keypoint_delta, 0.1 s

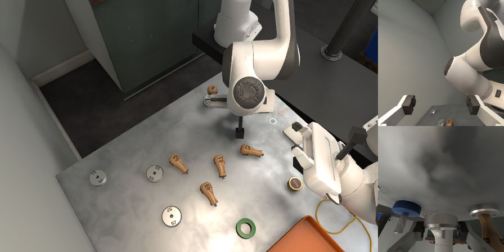R 160 741 481, 10 88 46, -99 7 9, 48. L 237 540 261, -76 -44 48, 31 41 86, 76. Camera 796, 0 88 48, 100 0 0

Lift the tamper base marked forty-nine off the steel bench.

R485457486516495484539509482 L500500500499501499499501499
